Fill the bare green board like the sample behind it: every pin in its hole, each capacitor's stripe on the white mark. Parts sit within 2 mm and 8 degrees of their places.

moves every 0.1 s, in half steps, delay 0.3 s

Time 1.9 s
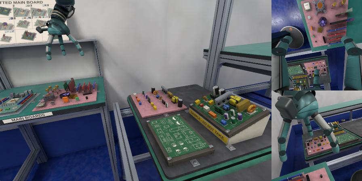C524 R408517421500600500547500588148t500416653i573542653m427542653e444454377

hold
R499500503
R497500506503502501500
R494500510506504503500
R491504512508506505500
R491502517510510506500
R493504520513512506500
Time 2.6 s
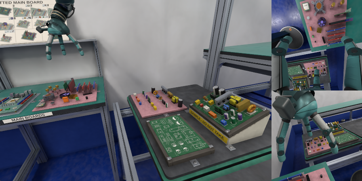C524 R408517422500600501548499588148t500416653i573542653m427542653e444452377

R499506522516514507500
R510506524516518507500
R528510520514524504500
R549514515511530503500
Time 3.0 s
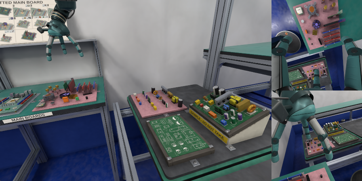C524 R406518426496599510554494584148t500416653i573542653m427542653e445460375

R571518509509536499500
R593522503506542499500
R610528493503550498500
R623530483502554496500
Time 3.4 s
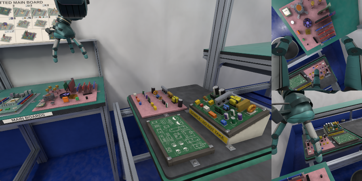C524 R414521430496598520569488571148t500416653i573542653m427542653e451472371

R630532472501558497500
R630532460501560497500
R629532451499562498500
R625532445499562498500
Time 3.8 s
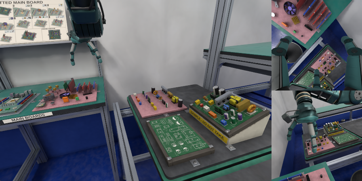C524 R438527428506597522590485540148t500416653i573542653m427542653e463489363

R621530438499562498500
R617530435500560500500
R619528441498560501500
R621528454498560501500
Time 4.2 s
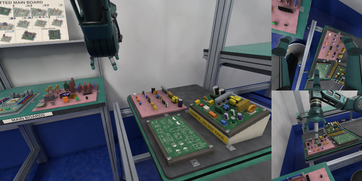C524 R466534417515597517599485496148t500416653i573542653m427542653e476503350

R624526462499560503500
R623526464500560504500
R622524463499560505500
R620522459499560505500
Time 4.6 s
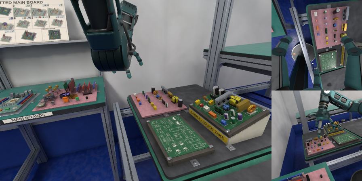C524 R491539405519598508588487453148t500416653i573542653m427542653e485510335

R622520458500558504500
R619520458503558505500
R616518457503558505500
R616518457502556508500
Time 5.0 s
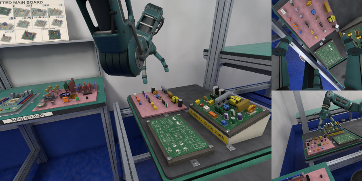C524 R518545396515599500559490420148t500416653i573542653m427542653e492512329

R614516458502556508500
R610512458504554507500
R598510461505550504500
R588508464505544504500
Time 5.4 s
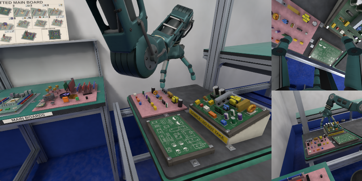C524 R543549387508600496521495402148t500416653i573542653m427542653e499512325

R572506469505536504500
R559504474504530502500
R541502483503522501500
R529500490503516501500
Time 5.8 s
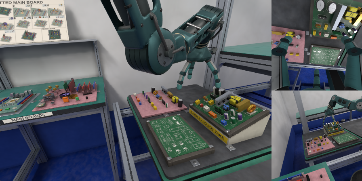C524 R563551379502600498485498401148t500416653i573542653m427542653e507509324

R518500494
R507500496500504500500
R502500499
hold
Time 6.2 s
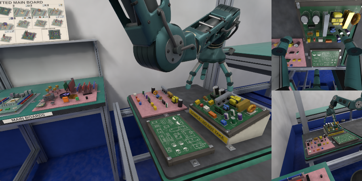C524 R571551375500600500470500405148t500416653i573542653m427542653e512508323

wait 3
B499500500
B491500500
B478500500
B463500500
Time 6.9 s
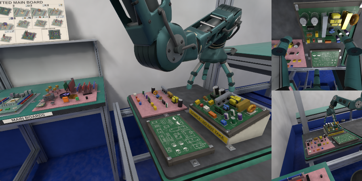C524 R572551375500600500469500405148t500416653i573542653m427542653e512508323

B452500500
B443500500
B439500500
B440500500
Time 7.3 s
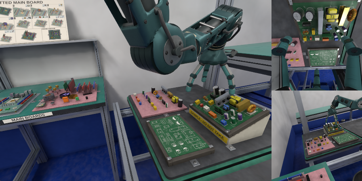C524 R569552369500600499469499405148t500416653i573542653m427542653e509508316

B445500500
B454500500
B466500500
B479500500
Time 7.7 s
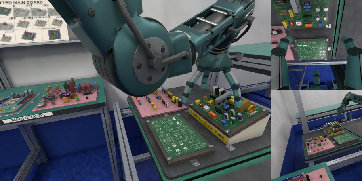C524 R556551345500600500469500405148t500416653i573542653m427542653e497508294

B492500501
B500500508
B502500519
R500502504 B501500532
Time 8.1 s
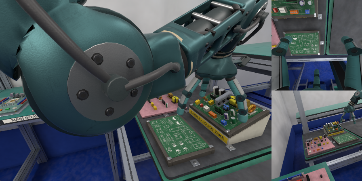C524 R548551331500600500469500405148t500416653i573542653m427542653e489508280

B500500543
B500500553
R496498500 B500500561
B500500568
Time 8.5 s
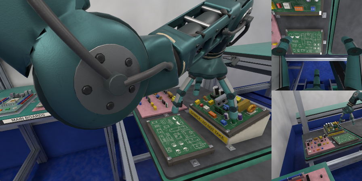C524 R545552337500600500474500403148t500416653i573542653m427542653e487508282

B499500573
B500500577
B500500579
B500500580
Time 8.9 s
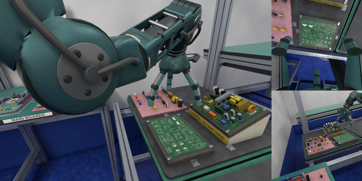C524 R526551352500600500491500400148t500416653i573542653m427542653e480508288

B500500579
B500500576
B500500571
B500500564
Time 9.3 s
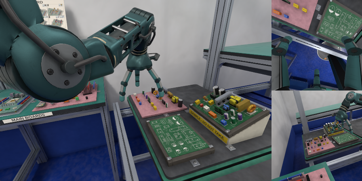C524 R498551368500600500515500401148t500416653i573542653m427542653e468508295

B500500556
B500500547
R502500498 B500500537
B500500526
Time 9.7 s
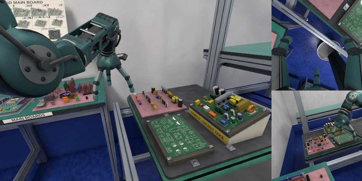C524 R469551376500600500535500406148t500416653i573542653m427542653e456508298

B500500514
R504500501 B502500502
B508500490
B518500477
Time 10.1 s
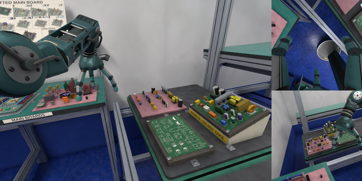C524 R454551377500600500546500411148t500416653i573542653m427542653e449508298

B529499465
R499504506 B539499454
R500504508 B548498445
B555497436
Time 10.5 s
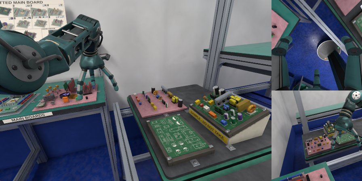C524 R456551379500600500544500410148t500416653i573542653m427542653e449508302

R504502502 B560496429
B564496426
B567495423
B568495421
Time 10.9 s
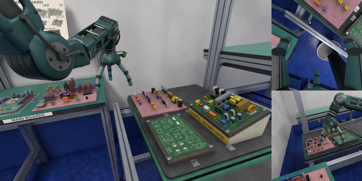C524 R473551396500600500530500404148t500416653i573542653m427542653e454508319

B567495423
B564495427
B559496431
B554496439
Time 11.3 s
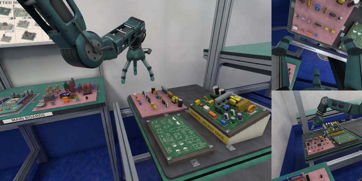C524 R503551413500600500507500400148t500416653i573542653m427542653e467508343

B547497447
B539498456
R497498499 B529498468
B519499478
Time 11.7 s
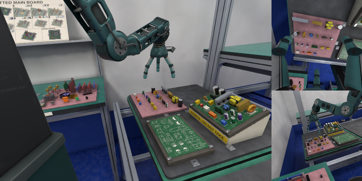C524 R533552424500600500486500401148t500416653i573542653m427542653e482508362

B509499491
R495496496
hold
hold
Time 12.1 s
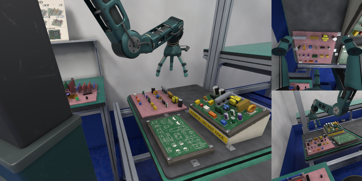C524 R549552427500600500475500403148t500416653i573542653m427542653e492508371

hold
hold
hold
hold
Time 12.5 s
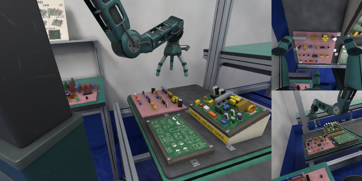C524 R548551426500600500475500403148t500416653i573542653m427542653e492508371

hold
hold
R496500502t500502500i499499500m501499500
R493502504500498500500t500507500i494497500m506497500
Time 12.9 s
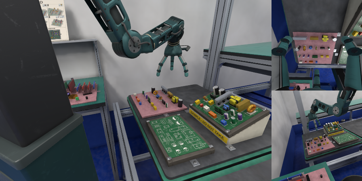C524 R549551427500600500475500403148t500416653i573542653m427542653e492508371

R490504503t500512500i490494500m510494500
R490504503500496500500t500511500i490494500m510494500
R487506505500496500500t500508500i491495500m509495500
R484506504500496500500t500505500i491495500m509495500
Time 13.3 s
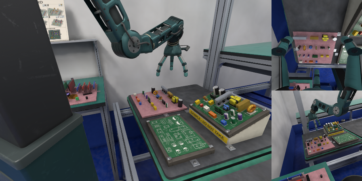C524 R548551427500600500476500403146t500419653i571541653m429541653e492508371

R480508506500496500500t500504500i491495500m509495500
R479510507500494500500t500506500i491495500m509495500
R475512508500494500500t500507500i491495500m509495500
R473514509500494500500t500508500i490494500m510494500
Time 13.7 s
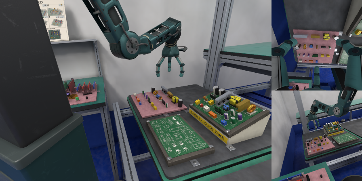C524 R545553428500600500478500402119t500431653i558534653m442534653e490509371

R471516510500492500500t500508500i490494500m510494500
R469518509500492500500t500508500i490494500m510494500
R466518508500492500500t500508500i490494500m510494500
R467520510500490500500t500508500i489494500m511494500
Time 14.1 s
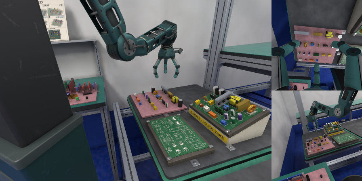C524 R540555429500600500482500402097t500439653i547527653m453527653e487510370

R465522511501490502500t500509500i489494500m511494500
R463522512501492502500t500512500i489494500m511494500
R465522511500492500500t500512500i489493500m511493500
R465524511500490500500t500513500i490494500m510494500
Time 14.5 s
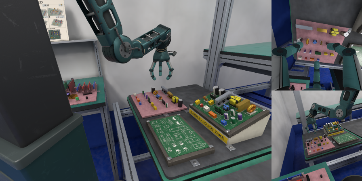C524 R533559431501600500489500401072t500449653i535520653m465520653e483511369

R464524509500490500500t500513499i494497499m506497499
R465524511500490500500t500513499i496498499m504498499
R465524511500490500500t500503499i495497498m505497498
R465524511500492500500t500509496i485491493m515491493
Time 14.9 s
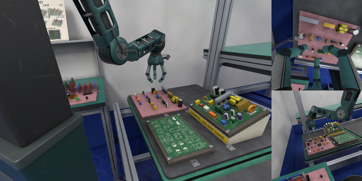C524 R525564434500600500496500400042t500464653i522513653m478513653e480512368

R465524511500492500500t500503500i500500501m500500501
R463524510500490500500t500502501i504502502m496502502
R464524509501490502500t500500502
R465524511501490502500t500502499i497498498m503498498
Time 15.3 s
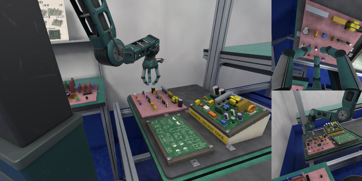C524 R518569436500600500503500400023t500474651i515508651m485508651e477513368

R465524511502492499500t500502500i501501500m499501500
R465522511502492499500t500501501
R467520510500492500500
R469518509500492500500i502501501m498501501
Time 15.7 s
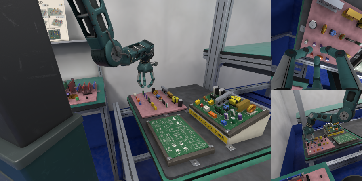C524 R510575438500600500510500400024t500478652i517510652m483510652e474514367

R471518508500492500500
R473518509501492502500
R475516508501492502500
R477512507500494500500
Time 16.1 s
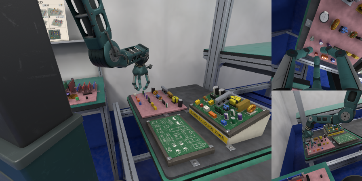C524 R503579441501600500516500401025t500479653i518510652m482510652e472514367

R479510507500496500500
R482510505500496500500
R486508503500496500500
R488506504500496500500
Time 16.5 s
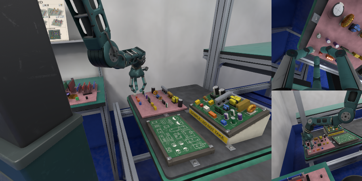C524 R498582442500600500521500402026t500479653i518511652m482511652e471514368

R491504505
R495504503
R496502502
R498502501500498500500
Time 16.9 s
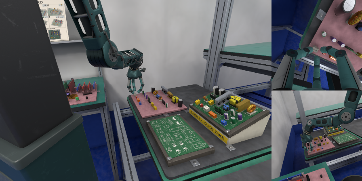C524 R494584443500600500524500403026t500479653i518511652m482511652e470514368

R498500501
hold
R500502500
R499506498
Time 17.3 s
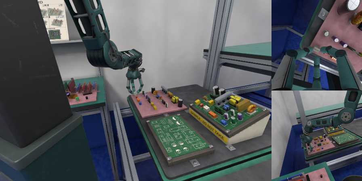C524 R493585444500600500525500403026t500479653i518511652m482511652e470514368

hold
R500502500
hold
hold
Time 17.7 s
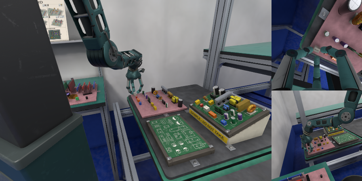C524 R493585444500600500525500403026t500479653i518511652m482511652e470514368

hold
R501504502500504500500
R502510504500508500500
R502514504
R500516500
R500514500
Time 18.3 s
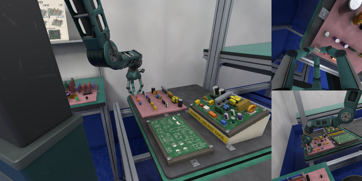C524 R493586444500600500524500403026t500479653i518511652m482511652e470514368

R500510500
hold
hold
Rt500503500i498499500m502499500
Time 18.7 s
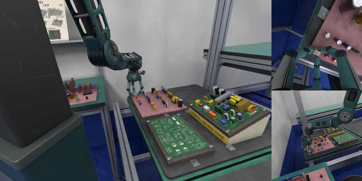C524 R494589444500600500522499402026t500479653i518511652m482511652e470514369

Rt500506500i496498500m504497500
Ri496497500
Rt500506500i495497500m505497500
Rt500501500i498499500m501500500
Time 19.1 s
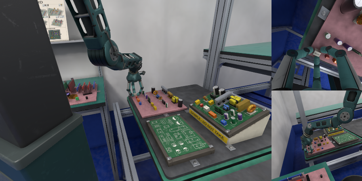C524 R494590444500600500522500402024t500480653i518510653m482510653e471514370

Rt500504498i496497498m505497498
Rt500507496i492495495m509495495
Rt500509495i489494493m512493493
hold
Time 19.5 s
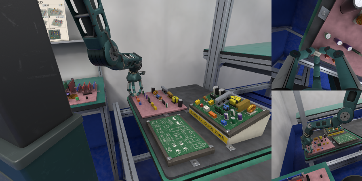C524 R494589444500600500522500402018t500484653i515509653m485509653e471514370

R500496500
R500492500
R499488498
R499486498
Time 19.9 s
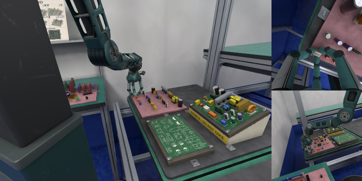C524 R494590444500600500522500402015t500486652i514508652m486508652e471514370

R500490500
hold
R501498502
hold
